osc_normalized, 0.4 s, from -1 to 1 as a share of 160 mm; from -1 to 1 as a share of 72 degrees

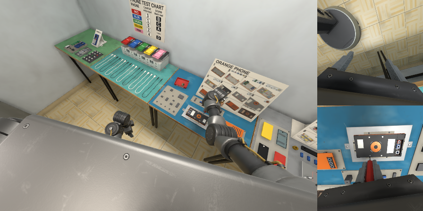R 598 -239 94, 0 0 -100, 15 99 0, 16. L 309 287 63, 0 0 -100, 80 60 0, 94. Base. Camera 115 18 842, 50 13 -86, 26 -97 0

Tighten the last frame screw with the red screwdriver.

[-0.009, -0.015, -0.006, 0.001, 0.001, -0.635, 0.99, 0.000, 0.000, 0.000, 0.000, 0.000, 0.000, -0.71, 0.000, 0.000, 0.000]
